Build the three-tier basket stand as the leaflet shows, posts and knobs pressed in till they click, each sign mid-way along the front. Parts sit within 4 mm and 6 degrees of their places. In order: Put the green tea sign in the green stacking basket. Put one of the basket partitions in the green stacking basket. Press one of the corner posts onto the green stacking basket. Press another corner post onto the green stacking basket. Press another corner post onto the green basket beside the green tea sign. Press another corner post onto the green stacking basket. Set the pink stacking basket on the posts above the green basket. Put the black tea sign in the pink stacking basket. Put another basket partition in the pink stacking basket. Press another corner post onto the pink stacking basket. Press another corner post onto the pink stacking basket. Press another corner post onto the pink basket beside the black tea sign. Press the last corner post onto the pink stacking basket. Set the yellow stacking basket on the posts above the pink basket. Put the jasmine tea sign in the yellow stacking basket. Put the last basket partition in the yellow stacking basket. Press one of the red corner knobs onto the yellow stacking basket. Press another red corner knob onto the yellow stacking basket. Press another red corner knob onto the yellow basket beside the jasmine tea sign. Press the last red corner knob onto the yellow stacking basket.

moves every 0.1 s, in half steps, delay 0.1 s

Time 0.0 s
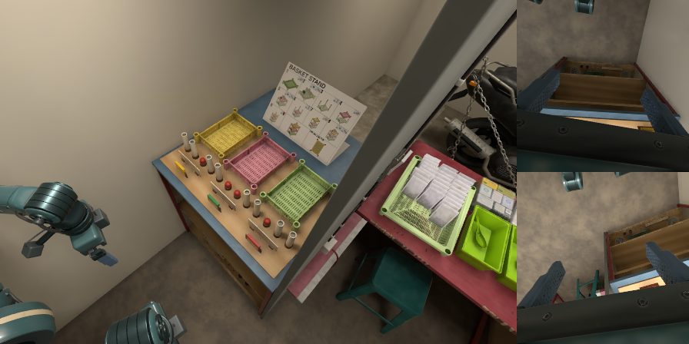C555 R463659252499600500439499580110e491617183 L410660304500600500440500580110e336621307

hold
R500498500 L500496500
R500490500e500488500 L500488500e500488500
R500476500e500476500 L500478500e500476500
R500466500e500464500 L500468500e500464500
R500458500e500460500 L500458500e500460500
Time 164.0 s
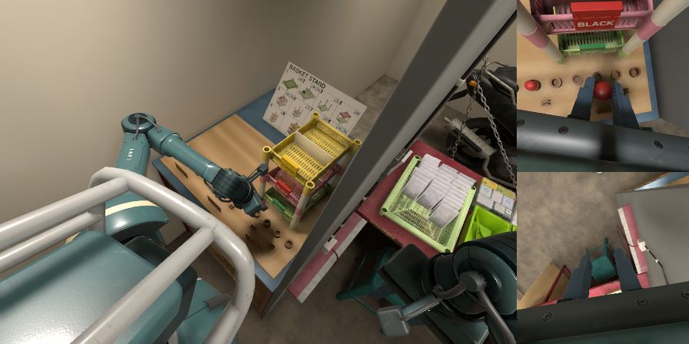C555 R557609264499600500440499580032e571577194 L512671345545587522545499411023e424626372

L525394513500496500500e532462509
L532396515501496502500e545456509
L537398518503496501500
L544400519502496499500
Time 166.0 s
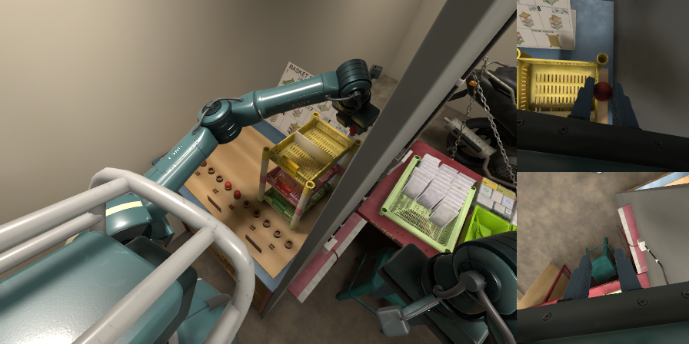C555 R558609264499600500440499580032e570577194 L575625379541587528557499418023e483604356

L535570524502498499500
L521548514
hold
L503506501
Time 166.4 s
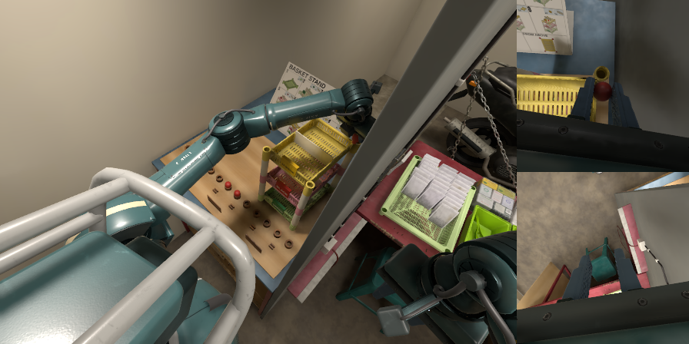C555 R558609264499600500440499580032e570577194 L580635383540587529558500419023e487608354

hold
hold
L517500513
L531500524
L528504522
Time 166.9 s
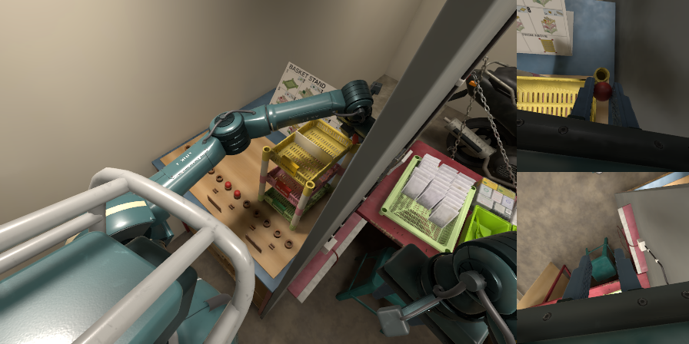C555 R557609264499600500440499580032e570577194 L582635385540587529558500419023e491607350

L517508513
L506516506
L503522501
L501528502
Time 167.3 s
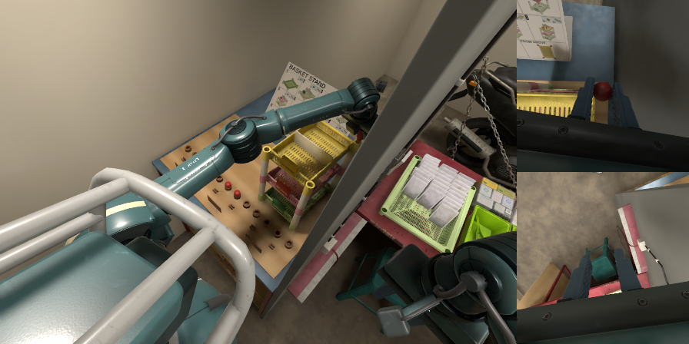C555 R557609264499600500440499580032e570577194 L585637387541587529558500419023e494608348

L500530500
L500528500
L500522500
L500522500498500501500
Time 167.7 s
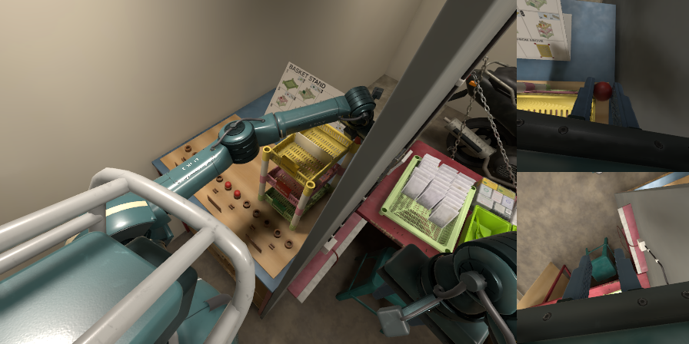C555 R557609264499600500440499580032e570577194 L585641387541586529558500419023e493610350

L501520502
L501510502
L500500500
L500498500498500501500
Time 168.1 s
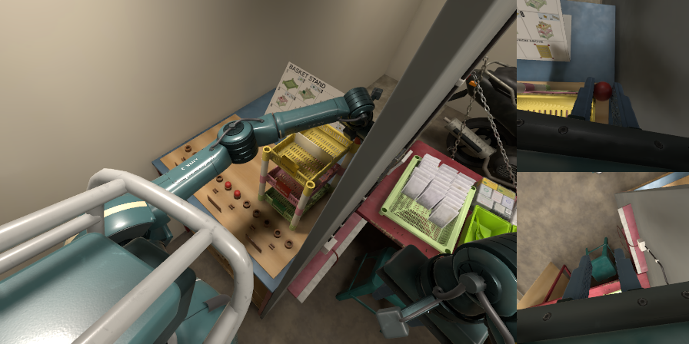C555 R557609264499600500440499580032e570577194 L585642387541586529558500418023e493610349

hold
hold
hold
L500500500497500499521
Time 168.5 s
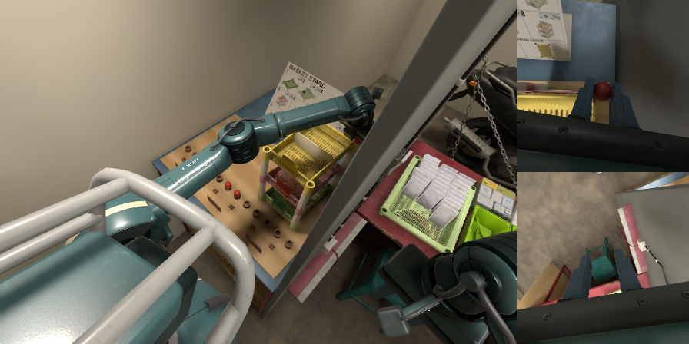C555 R558609264499600500440499580032e570577194 L585641387541587529558500418023e493610349

hold
hold
L500500500500500500500
hold
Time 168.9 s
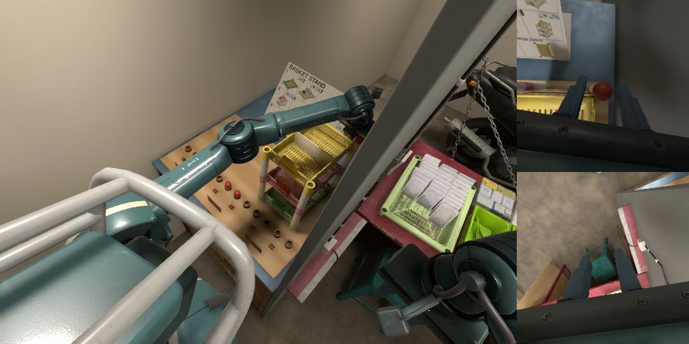C555 R557609264499600500440499580032e570577194 L585641387541587528558499418044e493610349

hold
L497498499
L481488485
L456476474
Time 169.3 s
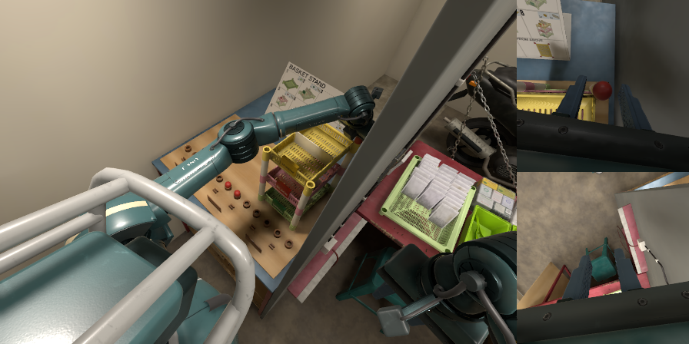C555 R558609264499600500440499580032e570577194 L584640386541587529558500418044e491610351

L433466473
L417462478500498500500
L403474487500496500500
L393492492500494500500
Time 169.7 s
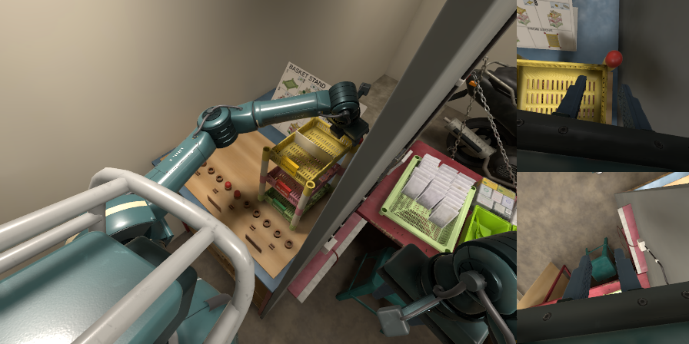C555 R558609264499600500440499580032e570577194 L568634381541586530559500419044e475610363

L387504496499494503500
L386506497499494503500
L388506498498494501500
L386506499498492501500
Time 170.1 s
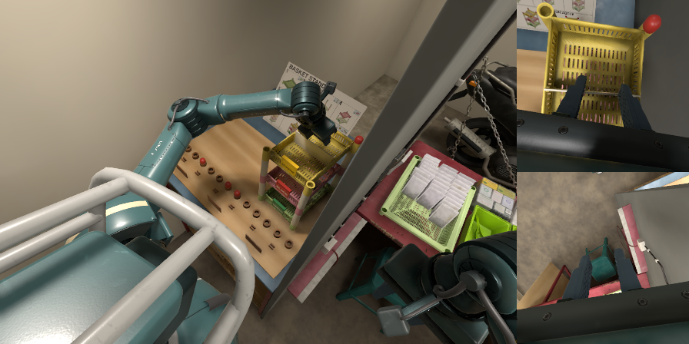C555 R558609264499600500440499580032e570577194 L546635380540586532563500422044e454612372

L388506498e395502515
L387506496499494503500
L387506496499494503500
L387506496501492502500
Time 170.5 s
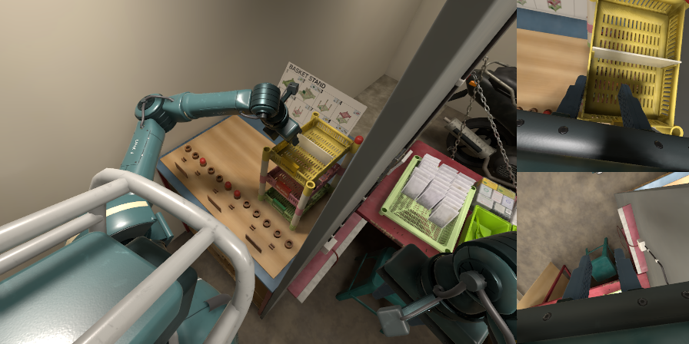C555 R558609264499600500440499580032e570577194 L523635379538586533566500425044e432614373

L388506498500492500500
L390510497498494501500
L401530498499496503500
L418556499499496503500
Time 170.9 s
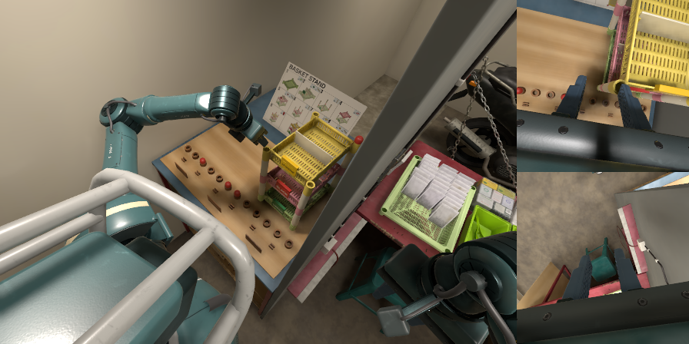C555 R557609264499600500440499580032e570577194 L500638378537586535569499428044e410616369

L442582497
L462598500498498501500
L477606499500498500500
L485608499
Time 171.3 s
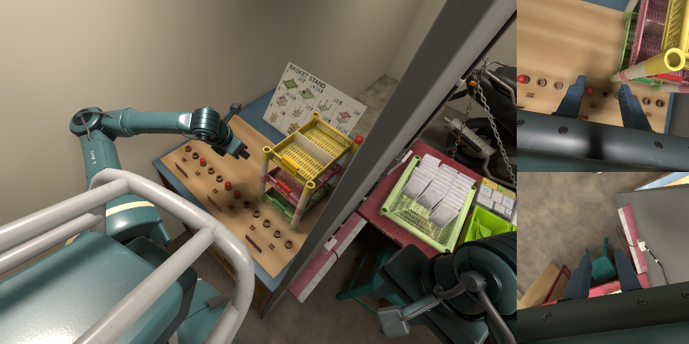C555 R557609264499600500440499580032e570577194 L491657378536587535571500429044e397619362

L489608497
L491608499
L494608500497498499500
L496608499
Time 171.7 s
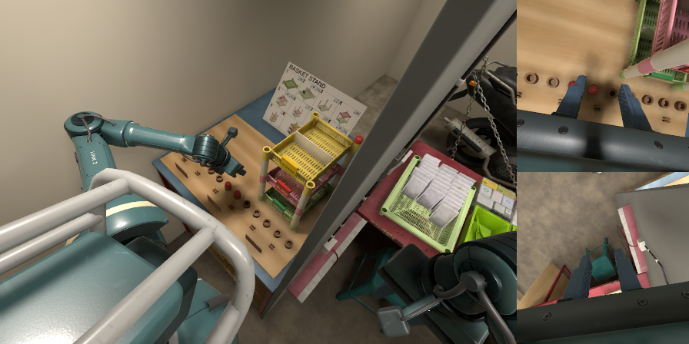C555 R557609264499600500440499580032e570577194 L489680378535587535571500430044e396620362

L496608499
L497608499
L498606501e530522516
L500600500
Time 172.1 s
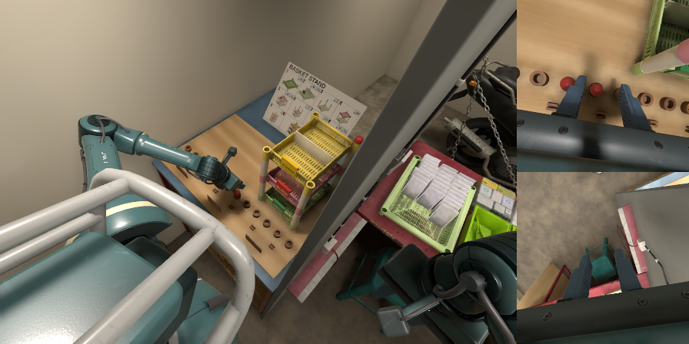C555 R557609264499600500440499580032e570577194 L488703378535587535571500430044e401625364

L502582499
L499564498
L499536498
hold
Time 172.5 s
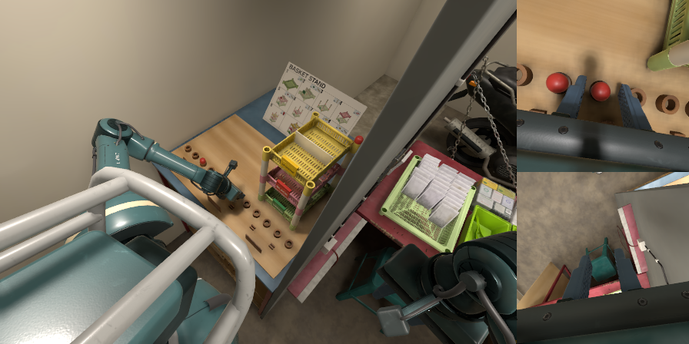C555 R558609264499600500440499580032e571577194 L488717378535587535571500430044e405630366

hold
hold
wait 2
L501498502
hold
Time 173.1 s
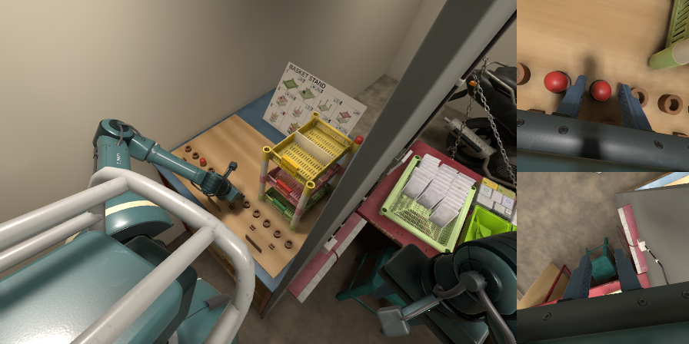C555 R558609264499600500440499580032e571577194 L488717377535587535571500430044e405630366

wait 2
L501500502500500500460
L499502503500500500460
L498502501500500500460
L498500501500500500465
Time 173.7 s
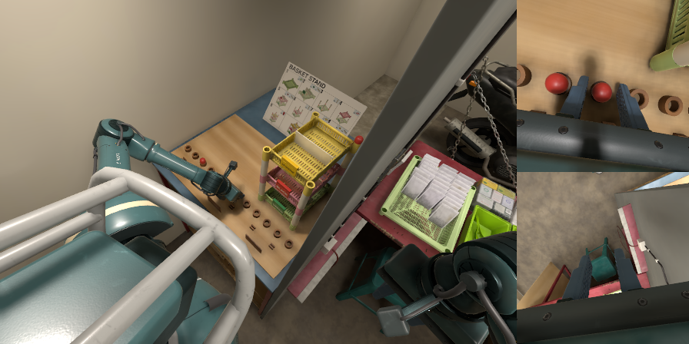C555 R558609264499600500440499580032e571577194 L488717378535587536571500430030e405630366

L500500500
L503500501
L502474499
L500444500
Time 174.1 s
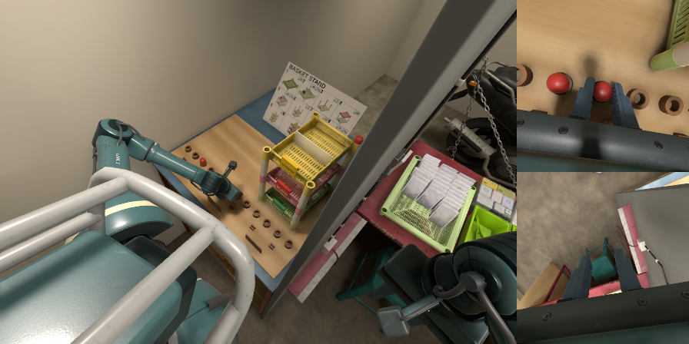C555 R558609264499600500440499580032e571577194 L488716378535587535571500430023e405629366

L500414500
L500400500
L501394502
L503392503
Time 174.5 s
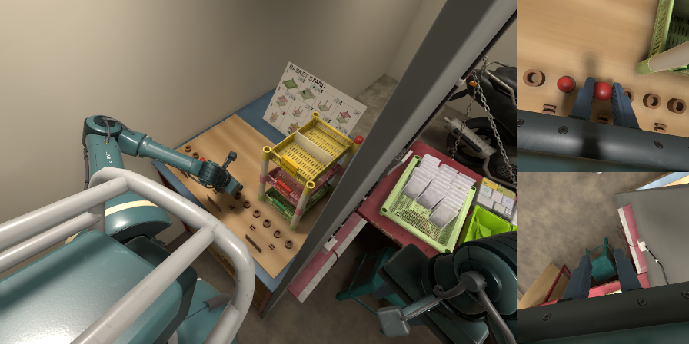C555 R558609264499600500440499580032e571577194 L488698378536586535571499430023e398623363

L506392504
L508390504
L511392507501500502500
L514392510
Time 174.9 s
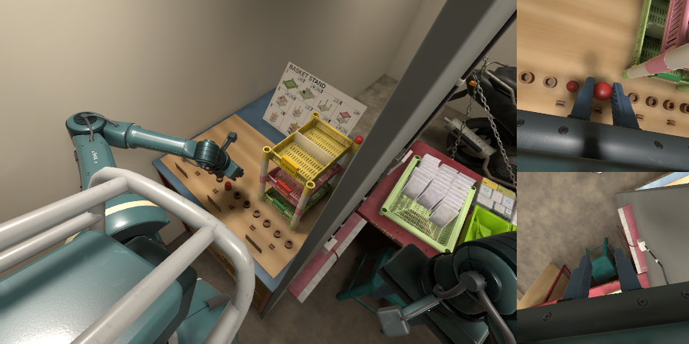C555 R557609264499600500440499580032e571577194 L489675379536587535571499430023e396619362

L521396514
L531400517
Re499500498 L551416528e562492530
L572432540502500499500
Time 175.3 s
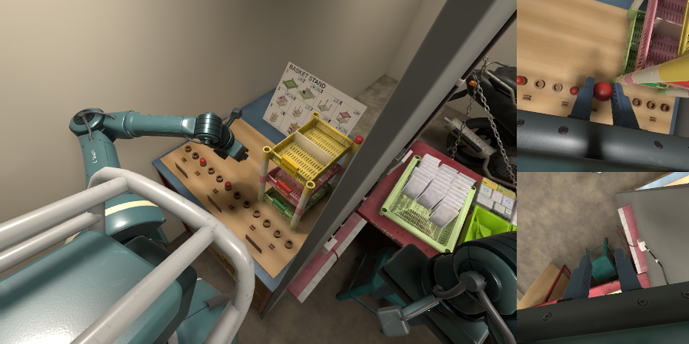C555 R557609264499600500440499580032e570577194 L495654382535587535571499430023e404618366

L585448548
L589458549
L592460550
L592460550
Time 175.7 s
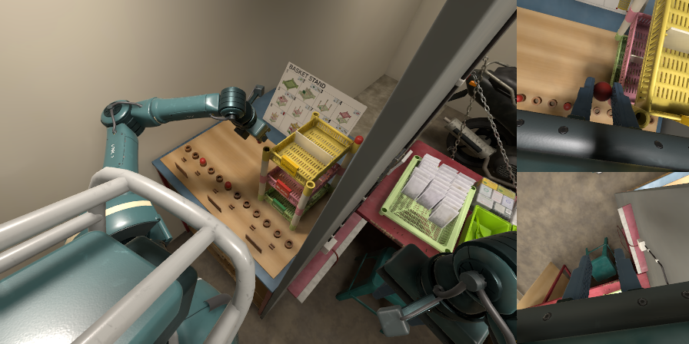C555 R558609264499600500440499580032e570577194 L512643391535587535571500430023e424617372

L592460550
L592460550e597474501
L592462550
L592462552
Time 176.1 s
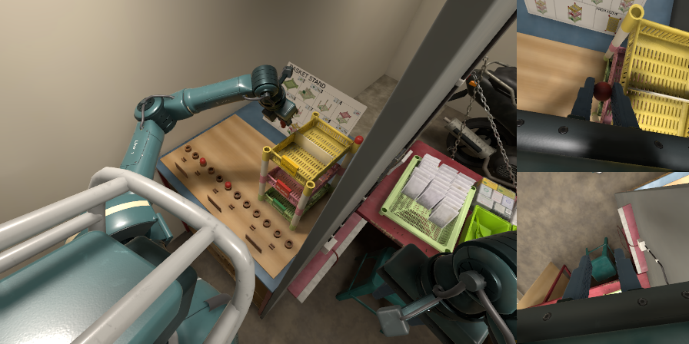C555 R558609264499600500440499580032e570577194 L531635402535587535571500430023e444612373

L590470551
L585484548
L562512535
L536532520
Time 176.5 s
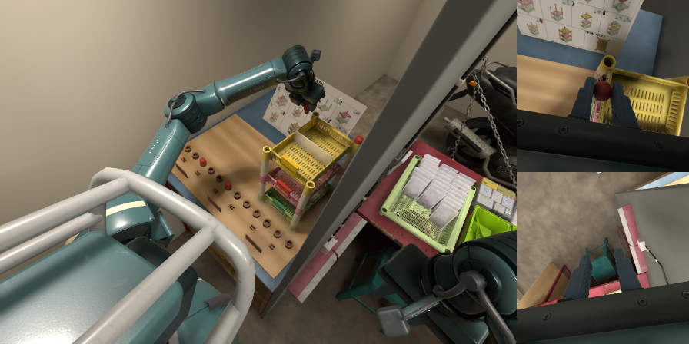C555 R558609264499600500440499580032e570577194 L548630412535587535571499430023e464608368

L512530511
hold
hold
L500500500
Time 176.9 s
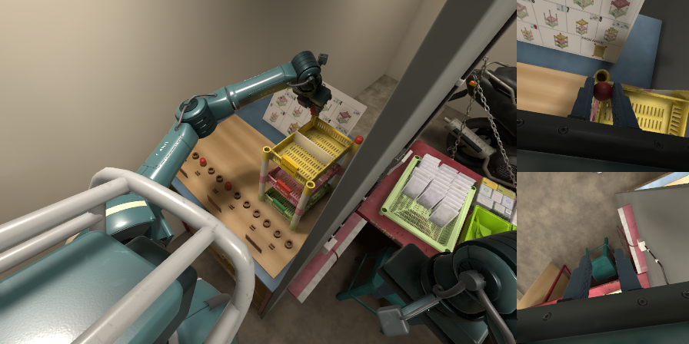C555 R557609264499600500440499580032e570577194 L551635413535587536571500430023e465610368

hold
hold
hold
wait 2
L512506513
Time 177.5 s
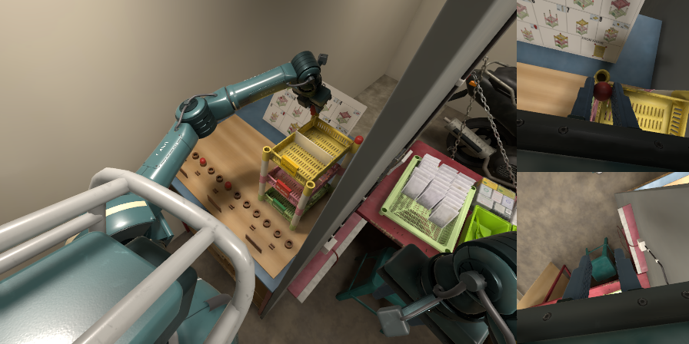C555 R558609264499600500440499580032e570577194 L551635413535587536571500430023e465610368

L524510524
L524512522
L514512512
L504516507500500500500
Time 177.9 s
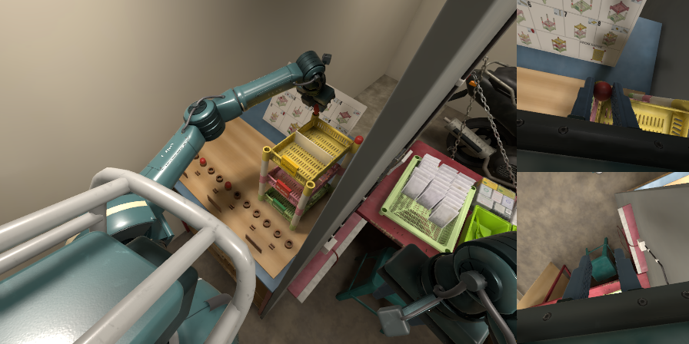C555 R558609264499600500440499580032e570577194 L555637417535587536571500430023e471610365

L501522502
L500528500
L500532500
L500528500
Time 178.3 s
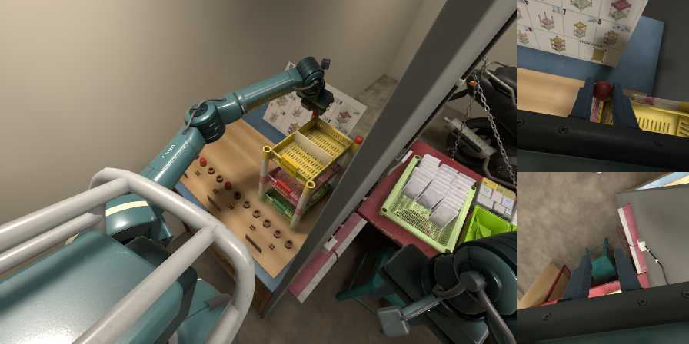C555 R557609264499600500440499580032e570577194 L555641418535586536571500430023e470612366

L500530500
hold
hold
L500518500
L500510500
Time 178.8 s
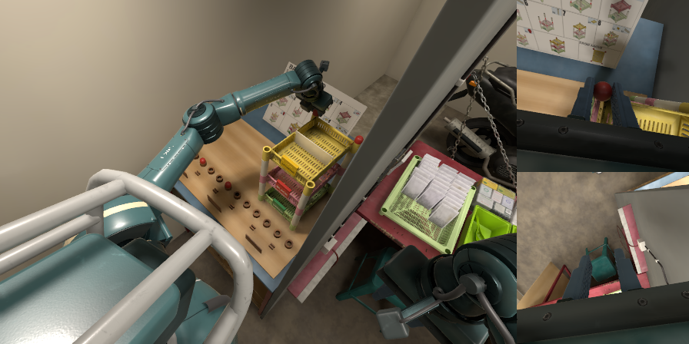C555 R557609264499600500440499580032e570577194 L555642417536586537571500430023e470612366

L500508500
hold
hold
L501500502500500500500
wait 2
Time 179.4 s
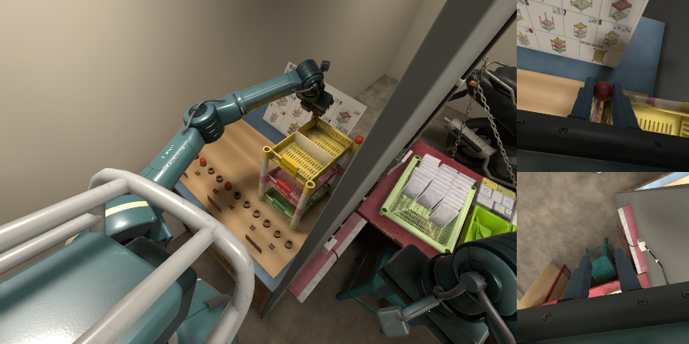C555 R558609264499600500440499580032e570577194 L555642418535586537571501430023e470612366

hold
L500502500500500500521
hold
L500500500
hold
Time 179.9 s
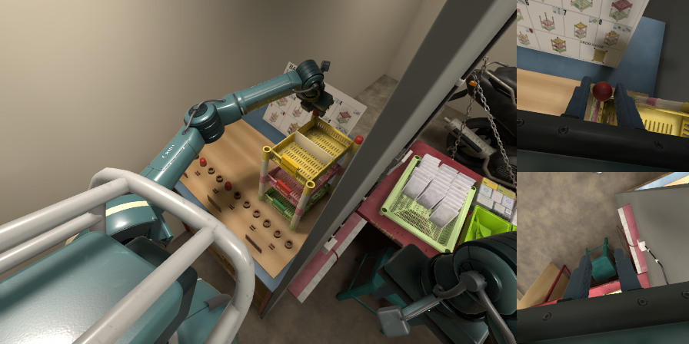C555 R558609264499600500440499580032e570577194 L555642418535586537571501430041e470612366

hold
hold
L497492499497500499500
L493472498496500499500
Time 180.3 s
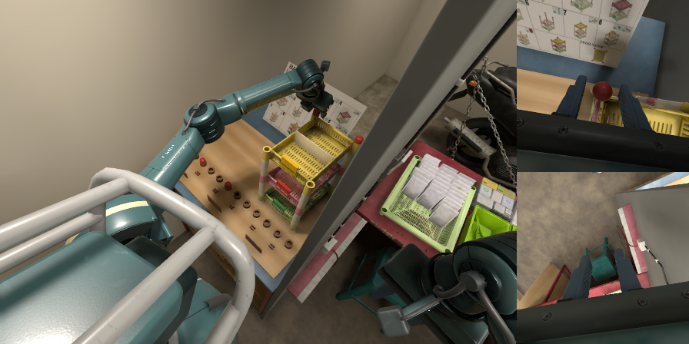C555 R558609264499600500440499580032e570577194 L555641417535586536571500430044e470612366

L474460491496500501500
L440472477497500503500
L407494467497500505500
L394512465496500506500
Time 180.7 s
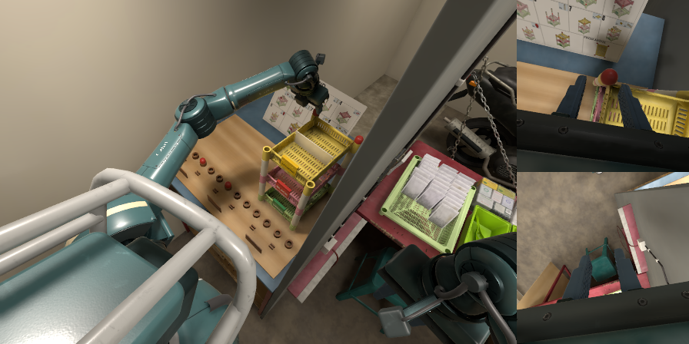C555 R558609264499600500440499580032e570577194 L544636413534588534571500430044e458611370

L395522462494500506500
L397530460494500506500
L397532460494502506500
L395536460494502506500
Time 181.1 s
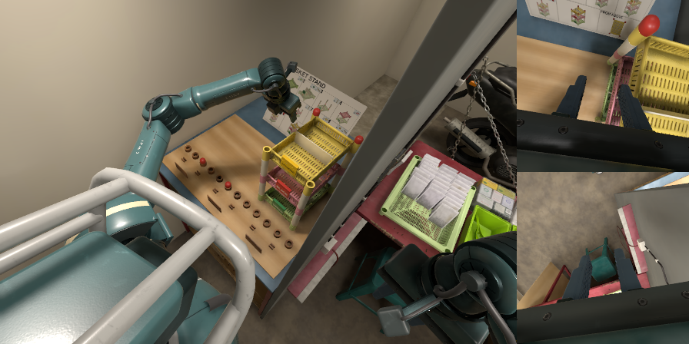C555 R558609264499600500440499580032e570577194 L523641405531590531571500430044e436615373

L397538461494500506500
L402546462494500506500
L407556465496500506500
L414568467495500504500
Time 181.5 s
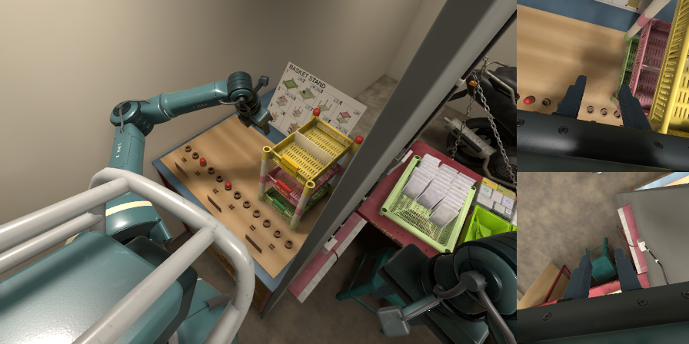C555 R558609264499600500440499580032e570577194 L503649397528592529571500430044e416618371

L421576469495500504500
L430584472495500504500
L440590477495500504500
L450596480495500504500
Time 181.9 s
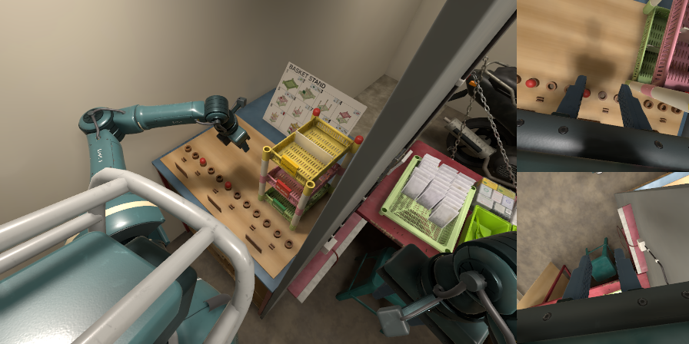C555 R557609264499600500440499580032e570577194 L488666391526593526571500430044e400620364

L457600484
L466604486
L473608488498500501500
L480608492
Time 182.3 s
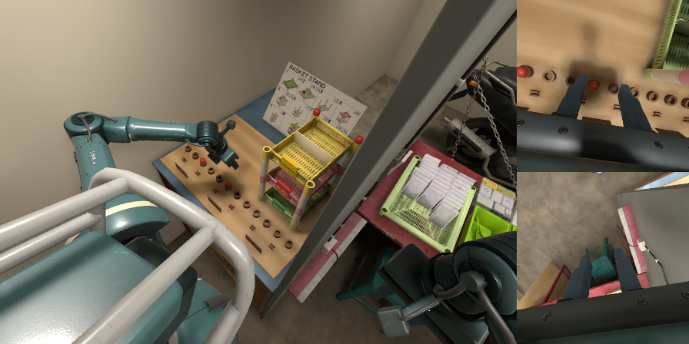C555 R557609264499600500440499580032e570577194 L480688388525594525571500430044e395620361

L486606496498500501500
L492604496
L495598497
L497580499
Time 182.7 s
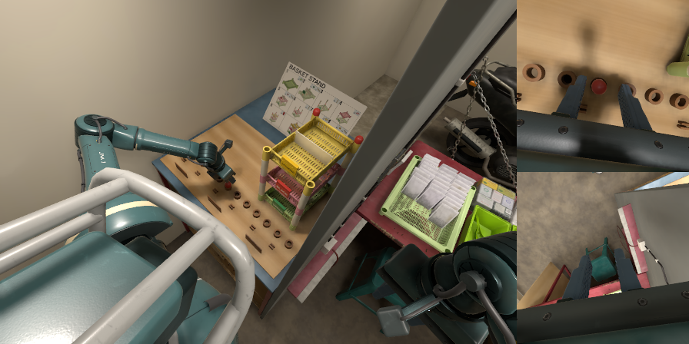C555 R558609264499600500440499580032e570577194 L478710388524594524571500430044e399624363

L499556498
L502528499
hold
hold
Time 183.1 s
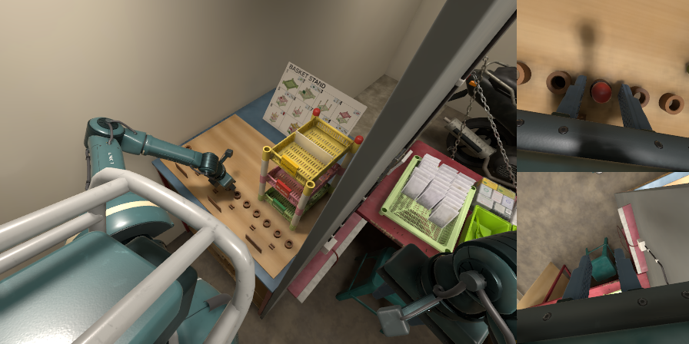C555 R558609264499600500440499580032e570577194 L478717387524594524571500429044e401627364

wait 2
L498498501500500500460
L496498499500500500460
L497498499500500500460
L500500500500500500464
L500500500
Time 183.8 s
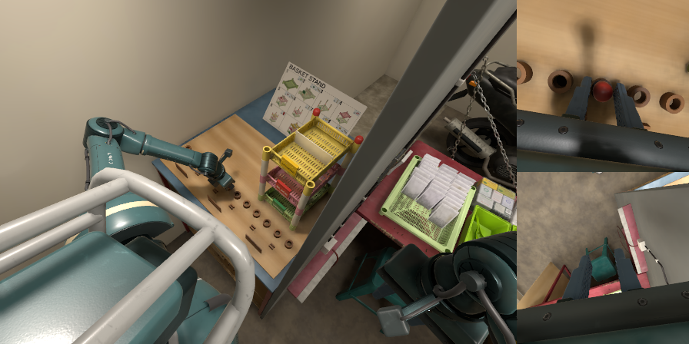C555 R557609264499600500440499580032e570577194 L477717387524594524571500430025e401626364

L500496500
L501472497
L506444492
L520422477
